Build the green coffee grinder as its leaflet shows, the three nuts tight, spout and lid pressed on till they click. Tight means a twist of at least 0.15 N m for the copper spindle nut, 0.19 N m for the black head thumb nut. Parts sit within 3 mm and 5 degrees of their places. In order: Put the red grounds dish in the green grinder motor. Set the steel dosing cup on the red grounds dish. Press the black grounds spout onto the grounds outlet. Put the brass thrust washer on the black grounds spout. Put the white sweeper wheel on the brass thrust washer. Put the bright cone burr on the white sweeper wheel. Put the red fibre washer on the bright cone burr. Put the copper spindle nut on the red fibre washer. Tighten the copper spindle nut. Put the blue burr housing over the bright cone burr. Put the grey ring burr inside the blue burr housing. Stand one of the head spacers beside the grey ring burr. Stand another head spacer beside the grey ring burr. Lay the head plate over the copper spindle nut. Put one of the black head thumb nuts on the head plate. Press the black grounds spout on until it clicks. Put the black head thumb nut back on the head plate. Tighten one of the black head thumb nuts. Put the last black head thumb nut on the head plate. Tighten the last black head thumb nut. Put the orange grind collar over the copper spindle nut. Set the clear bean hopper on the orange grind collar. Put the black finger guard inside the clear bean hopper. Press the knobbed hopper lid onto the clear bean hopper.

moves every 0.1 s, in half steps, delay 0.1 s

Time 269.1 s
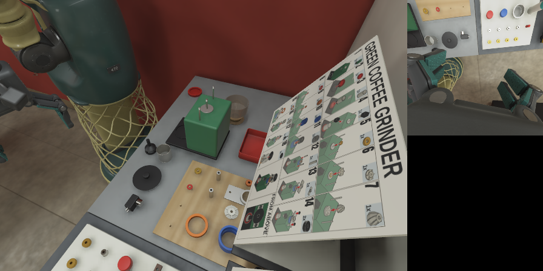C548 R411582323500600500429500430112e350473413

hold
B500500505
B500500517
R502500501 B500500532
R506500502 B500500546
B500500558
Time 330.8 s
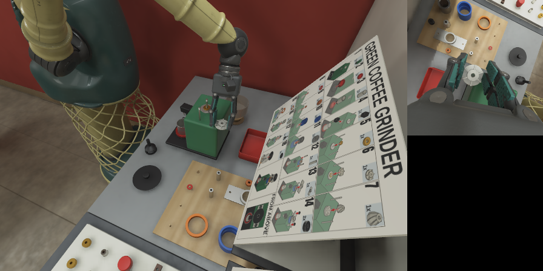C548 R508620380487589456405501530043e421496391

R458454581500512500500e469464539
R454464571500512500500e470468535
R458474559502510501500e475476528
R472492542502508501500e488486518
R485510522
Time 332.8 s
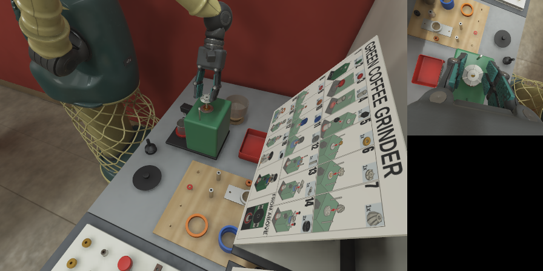C548 R497614399483589458408501539043e415488402

R500502510
R500504510
R498504512502500501500
R498502512
R500504510
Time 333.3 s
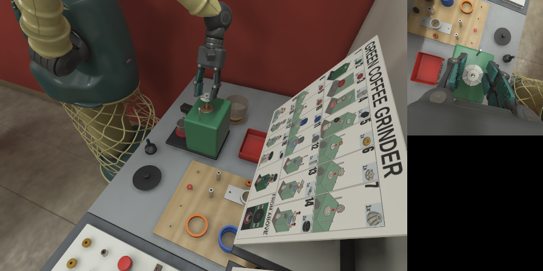C548 R497615402482589459408500539043e416488403

R499506507
R500510503e504506495
R502510501501500498500
R500508500
R499506502
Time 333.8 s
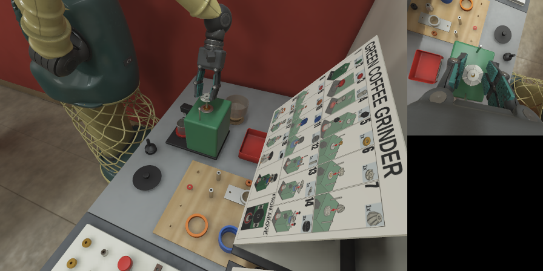C548 R497618403483590459408500539043e417489403

R499506502
R500506500
R500500500
hold
hold
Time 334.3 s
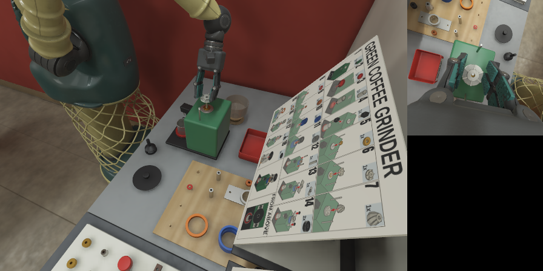C548 R497618403483590459408500539043e417489403

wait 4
R500498500
R500500500
R498504499
R500508500
R500510500
R499510502
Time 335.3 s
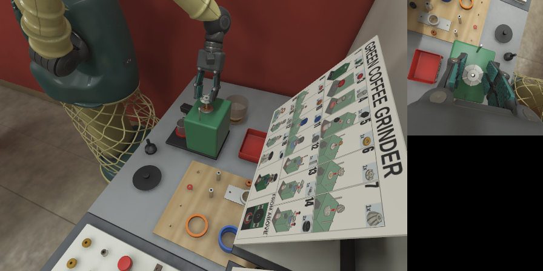C548 R497619403483590459408500539043e418490403

R499510502
R502510501
R502512501
R500512500
R499510502
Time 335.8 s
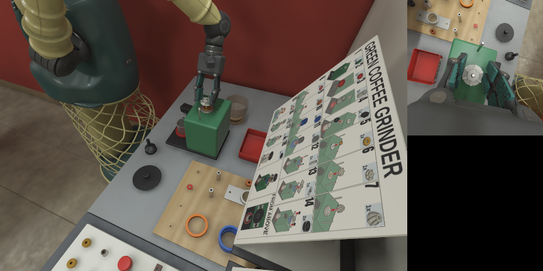C548 R497622403483590459408500539043e420491404

R499510502
R500510500e508506496
R500510500e507506495
R500510500e507506498
R500510500e507504501
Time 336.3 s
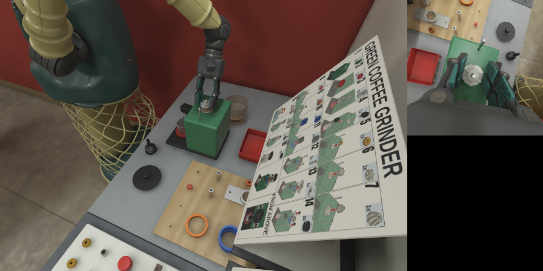C548 R497625403483590459408500539043e422492404

R500510503e507504501
R499508502e507504501
R500508500e506504499
R500506500e506504499
R500506500e504504501
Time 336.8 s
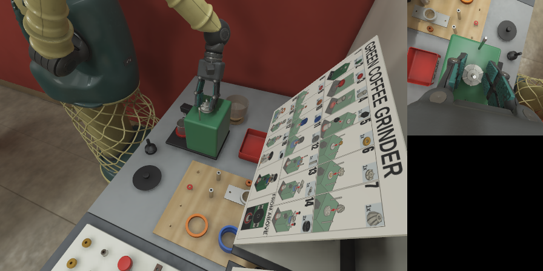C548 R497628403483590459408500539043e423493404

R500506500e504504501
R499506502e504504501
Re504504501
R500500500
hold
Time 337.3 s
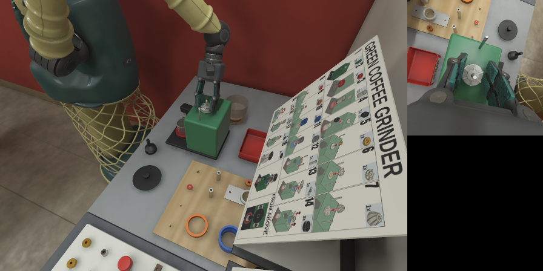C548 R497628403483590459408500539043e423493404

hold
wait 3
R499500502500500500515
R499500502500500500513
hold
hold
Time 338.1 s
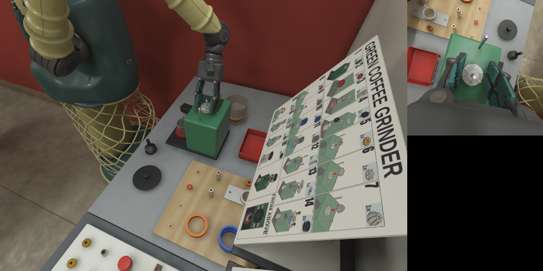C548 R497628403483590459408500539057e423493404

hold
hold
R502480504
R504458508
R508440506e473482504
R512434494497498500500e473484496
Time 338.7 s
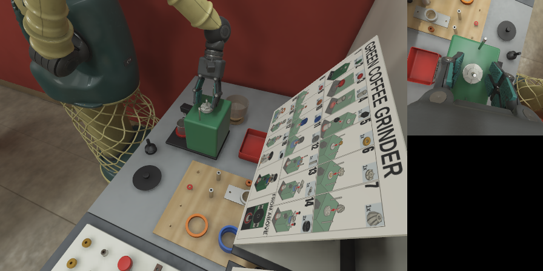C548 R497622404483590459408500539057e419490405

R522450456494492501500e481494485
R532472418492486501500e493506477
R540494399489480501500e506514474
R541510397486476502500e516518477
R541530404484474500500e528522481
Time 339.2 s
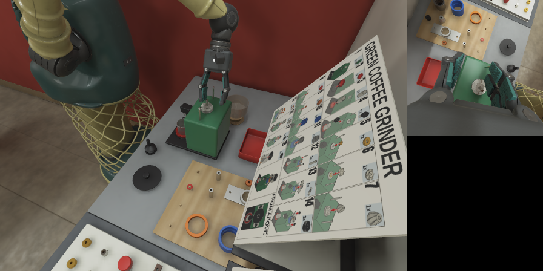C548 R505614387488587452404502528056e418492398

R540546412484474500494e537528486
R542558416484474500500e544534487
R542564419484476500500e548538488
R541566420484478500500e550542489
R540568422487478500500e548544488
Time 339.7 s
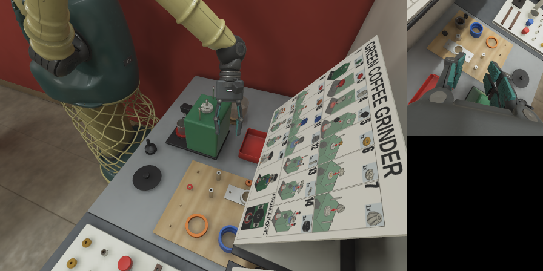C548 R516628363499579439400502505050e430502394

R537572425488480498500e548548485
R539574426488482498500e549552483
R538576428490482500500e552558483
R538576430490482500500e549560483
R535576433490484500500e548564482
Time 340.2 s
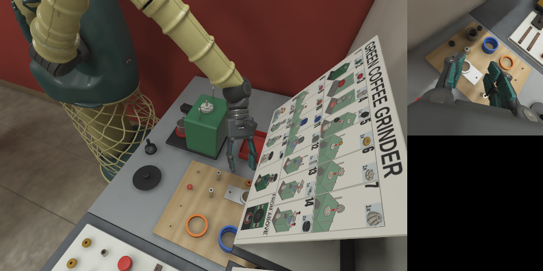C548 R527647342509573432401501488050e443517388

R531574435490484500500
R527564444493486499500
R522550456496488499500
R515534468496492499500
R506522479
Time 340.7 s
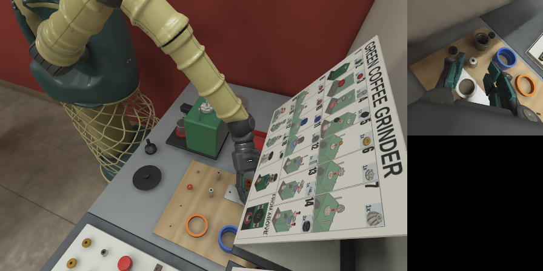C548 R534664327517569429403500477050e452530385

R502512491
hold
hold
hold
R503510490
